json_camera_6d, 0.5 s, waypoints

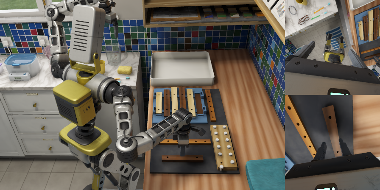R 186 257 1402, 5 80 60, -5 61 -79, 41. L -188 -341 1641, 6 80 60, 78 34 -52, 110. Base. Camera 1132, -6 -80 -60
{"right": {"position": [0.186, 0.257, 1.402], "rotation": [0.997, -0.011, -0.073, -0.051, 0.606, -0.794], "gripper": 0.041}, "left": {"position": [-0.188, -0.341, 1.641], "rotation": [0.617, -0.501, 0.607, 0.785, 0.337, -0.521], "gripper": 0.110}, "base": [0.000, 0.000, 0.000]}

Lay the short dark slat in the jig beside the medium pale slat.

{"right": {"position": [0.189, 0.270, 1.402], "rotation": [0.997, -0.015, -0.073, -0.049, 0.603, -0.796], "gripper": 0.041}, "left": {"position": [-0.187, -0.341, 1.641], "rotation": [0.618, -0.500, 0.607, 0.784, 0.337, -0.521], "gripper": 0.110}, "base": [0.000, 0.000, 0.000]}
